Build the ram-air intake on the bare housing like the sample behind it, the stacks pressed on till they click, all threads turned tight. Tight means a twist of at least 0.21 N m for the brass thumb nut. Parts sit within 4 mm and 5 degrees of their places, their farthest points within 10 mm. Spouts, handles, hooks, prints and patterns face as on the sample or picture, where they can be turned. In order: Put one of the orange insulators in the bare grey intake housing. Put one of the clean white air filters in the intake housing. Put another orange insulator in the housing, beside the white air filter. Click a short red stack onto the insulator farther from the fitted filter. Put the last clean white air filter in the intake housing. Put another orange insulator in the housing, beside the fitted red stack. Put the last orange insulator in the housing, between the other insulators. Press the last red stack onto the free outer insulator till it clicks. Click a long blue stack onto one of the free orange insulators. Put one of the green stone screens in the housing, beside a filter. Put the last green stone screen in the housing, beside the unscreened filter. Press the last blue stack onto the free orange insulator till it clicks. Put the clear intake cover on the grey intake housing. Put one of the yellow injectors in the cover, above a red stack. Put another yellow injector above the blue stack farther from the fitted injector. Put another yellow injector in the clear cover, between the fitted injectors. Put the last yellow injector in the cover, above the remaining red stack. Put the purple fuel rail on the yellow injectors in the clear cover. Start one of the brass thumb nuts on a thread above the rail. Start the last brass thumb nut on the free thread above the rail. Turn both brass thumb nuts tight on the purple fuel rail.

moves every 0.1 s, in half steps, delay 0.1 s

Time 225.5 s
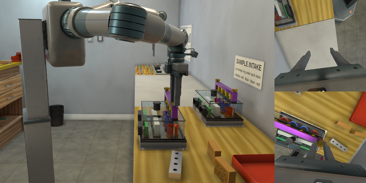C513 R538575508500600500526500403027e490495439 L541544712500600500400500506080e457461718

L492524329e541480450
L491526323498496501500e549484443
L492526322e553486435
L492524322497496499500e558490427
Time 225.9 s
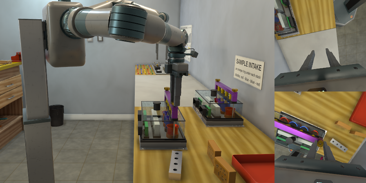C513 R538575508500600500526500403027e490495439 L541547686500600501400500505050e463457712

L491524320e563492417
L491524320498496501500
L491526320
L491526323500496500500
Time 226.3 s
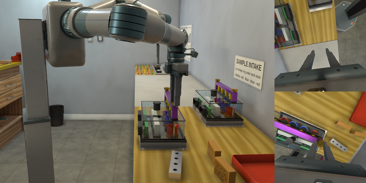C513 R538575508500600500526500403027e490495439 L540552657500600500400500503050e472454699

L492526322e561506387
L492526322499496498500e558508379
L491528320e557514371
L492528322e552520369
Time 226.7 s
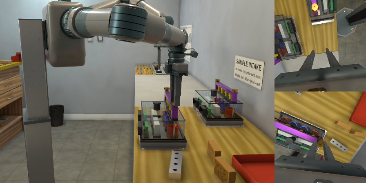C513 R538575508500600500526500403027e490495439 L539556629500600501400500501050e482455681

L492530322497498499500e547526365
L493532326497496499500
L492532336
L494530368
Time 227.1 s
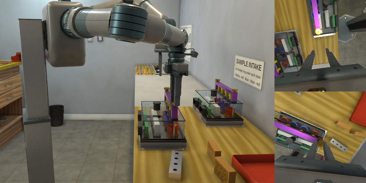C513 R538575508500600500526500403027e490495439 L538561600500600500400500499050e489458660

L493526404
L496518446
hold
hold
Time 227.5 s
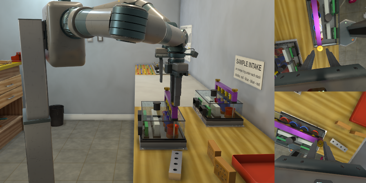C513 R538575508500600500526500403027e490495439 L538566582500600500400500498050e492463646

hold
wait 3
L497498502
L496500505
hold
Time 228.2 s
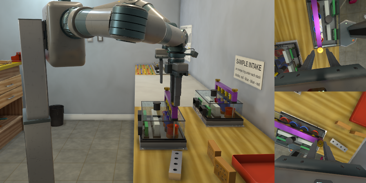C513 R538575508500600500526500403027e490495439 L538566581500600500400500498050e493464645

hold
L498498504
hold
hold
hold
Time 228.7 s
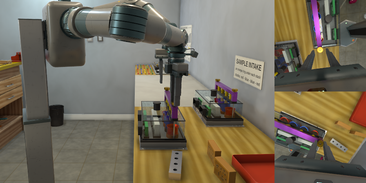C513 R538575508500600500526500403027e490495439 L538566582500600500400500498050e493464646

L497514499
L497530499502498499500
L497544499
L498544501
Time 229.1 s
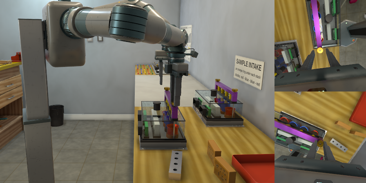C513 R538575508500600500526500403027e490495439 L538569581500600500400500498050e493465645

L498532501
hold
hold
hold
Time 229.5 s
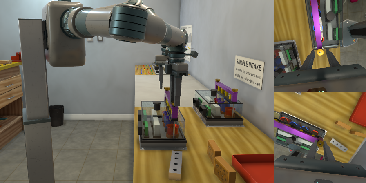C513 R538575508500600500526500403027e490495439 L538574581500600500400500497050e494469644

hold
L497498502500500500460
L497498502500500500460
L497498502500500500460
L497498502500500500490
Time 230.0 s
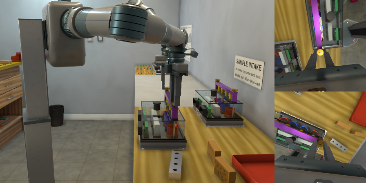C513 R538575508500600500526500403027e490495439 L538574581500600500400500497028e494469644

L497498502500500500490
L497498502500500500490
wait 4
L497498502500548500500
R498500501500508500500 L497498502500596500500
R498500501500548500500 L497498502500632500500e508540516
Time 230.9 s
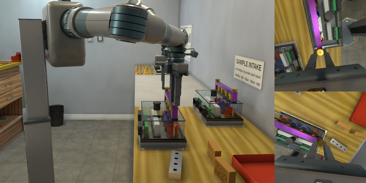C513 R538575508500600500526500403027e490495439 L538574581501600500400501509028e494469645

R498500501500594500500 L497498502501646502500
R498500501502630499500 L497498502501652502500e505534511
R498500501502648499500 L497500502501654502500
R498500501502654499500 L497500502501654502500
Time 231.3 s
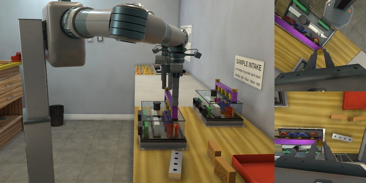C513 R538575509500600500477500403027e490495439 L538574581501600500436500577028e495474648

R498500501502656499500 L497500502501654502500e503530508
R498500501502658499500 L497500502501654502500
R498500501502658499500 L497500502501654502500
R498500501500658500500 L497500502500654500500e502524503
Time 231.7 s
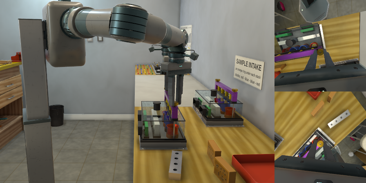C513 R538575509500600500412500453027e490495439 L538574581500600500516500599028e495479650

R498500501500658500500 L497500502500656500500
R498500501500658500500 L497500502500656500500
R498500501500658500500 L497500502500656500500e503526501
R498500501500658500500 L497500502500654500500
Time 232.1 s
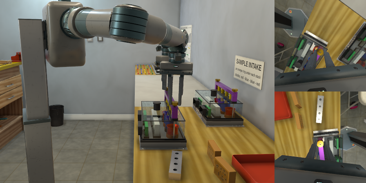C513 R538575509500600500407500536027e491495439 L538574581500600500585500553028e496482652

R498500501500658500500 L497500502500654500500e502518499
R498500501500658500500 L497500502500654500500
R498500501500658500500 L497500502500654500500
R498500501500660500500 L497500502500654500500e502518496
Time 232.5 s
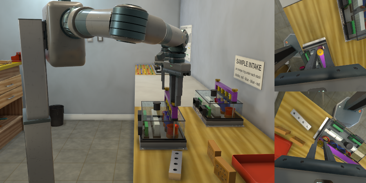C513 R538575509500600500466500594027e491495439 L538575581500600500596500472028e496485653

R498500501500660500500 L497500502500656500500
R498500501500658500500 L497500502500656500500
R498500501500658500500 L497500502500656500500e503516493
R498500501500658500500 L497500502500654500500
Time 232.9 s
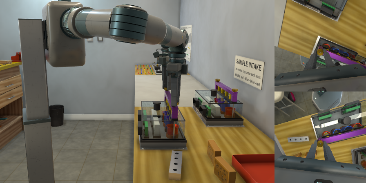C513 R538575508500600500550500587027e490496439 L538575581500600500542500409028e496488654

R498500501500658500500 L497500502500654500500e501508494
R498500501500658500500e502498499 L497500502500654500500
R498500501500650500500 L497500502502648499500
R498500501500610500500 L497500502502608499500
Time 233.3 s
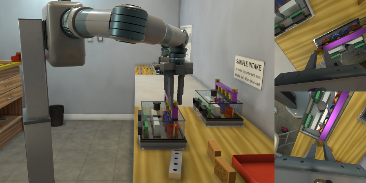C513 R538575508500600500598500519027e490495439 L538575581500600500460500408028e496489654

R498500501500564500500 L497500502500562500500
hold
hold
hold
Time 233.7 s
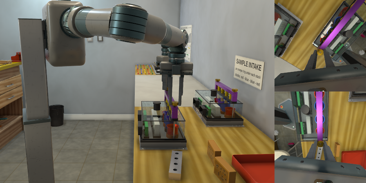C513 R538575508500600500598500482027e490495439 L538575581500600500430500429028e496490654

hold
R498498501
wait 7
R498498501500500500513 L497500502500500500512
hold
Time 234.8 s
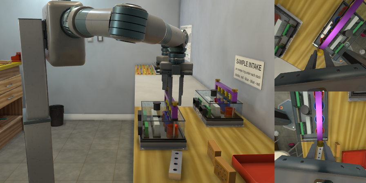C513 R538575508500600500598500482027e490495439 L538575581500600500429500430028e496490654

hold
hold
hold
R496496500499472498500 L497496499500470500500
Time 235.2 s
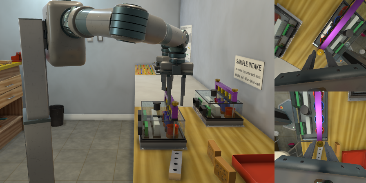C513 R538575509500600500598500482040e490495439 L538575582500600500429500430040e496490654

R497496502499426498500 L497496499500424500500
R497496502499384498500 L497498499500382500500e501494490
R497494502500360500500 L497498499500358500500
R497494502500352500500 L498498501502348499500
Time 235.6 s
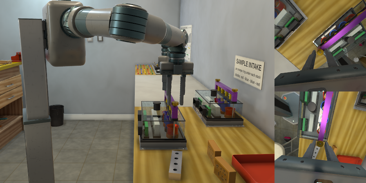C513 R538575508500600500599500512040e490495439 L538575581500600500454500411040e496490654

R497496502500348500500 L497498502502346499500e501494490
R497496502500348500500 L497498502500344500500
R498498501500346500500 L497498502499344498500e502492492
R498498501499346498500 L497498502499344498500
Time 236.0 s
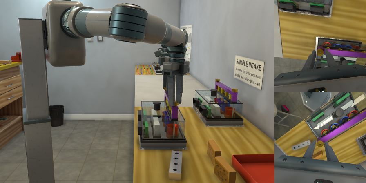C513 R538575509500600500559500581040e490495439 L538575581500600500535500406040e496488653

R498498501499346498500 L497496502500344500500e501488490
R496498500497346499500 L496498500500344500500
R496496500497346499500 L497498499500344500500e500484488
R496496500498346501500 L496498500500344500500
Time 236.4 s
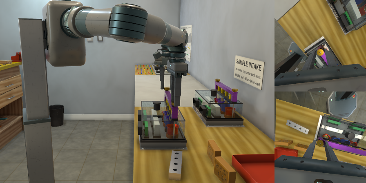C513 R538575509501600500478500598040e490495439 L538575582500600500594500465040e496486653

R497498502500346500500 L497496502500344500500
R497498502500346500500 L497498502500344500500e499486491
R498498501500346500500 L497498502500344500500
R498498501499346498500 L498498501500344500500
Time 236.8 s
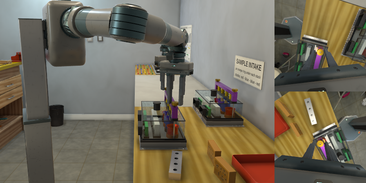C513 R538575509500600500413500548040e490495439 L538575581500600500588500548040e496484652

R498498501499346498500 L498498501500344500500e500484486
R498498501499346498500 L498498501500344500500
R497496502500346500500 L496496500500346500500
R496498500500346500500 L496498500502346499500e497480485
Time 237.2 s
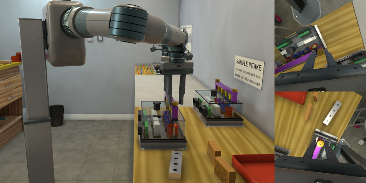C513 R538575509500600500406500467040e490495439 L538575581500600500521500598040e496481651

R496498500500346500500 L496498500500346500500
R497498499499346498500 L497498502499374498500
R498496501499346498500 L497498502499418498500e500486488
R497496502499346498500 L497498502
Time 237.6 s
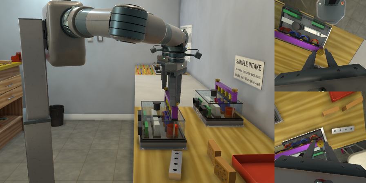C513 R538575508500600500463500407040e490495439 L538575581500600500443500582040e495478649

R497496502500348500500 L497496502500486500500
R497498502500376500500
R498498501500422500500
hold
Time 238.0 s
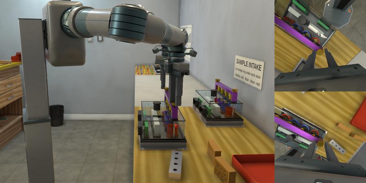C513 R538574509500600500542500409040e490495439 L538575582500600500429500571040e495476649

hold
hold
hold
R496498500500500500460 L497498499500500500460
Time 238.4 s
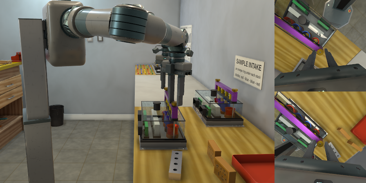C513 R538575509500600500556500417040e490495439 L538575581500600500429500571040e495476649

hold
R496498500500508500500
R496498500500546500500
R496498500500592500500
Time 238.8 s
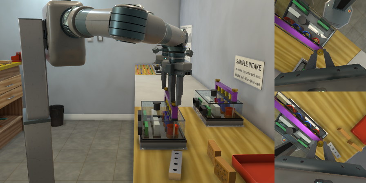C513 R538575509500600500555500417027e490495439 L538575581500600500429500571028e495476649

R496498500500628500500
R496498500500644500500 L498500501500508500500
R496498500500650500500 L498500501500548500500
R494498502500652500500 L498500501500594500500e502522503
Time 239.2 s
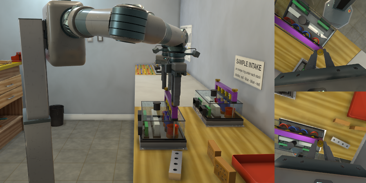C513 R538575509501600500491500400027e490495439 L538575581500600500431500573028e495476649

R495498503500654500500 L498500501500630500500
R495498503500654500500 L498500501500648500500e502526506
R495498503500656500500 L498500501500654500500
R495498503502654499500 L498500501500658500500
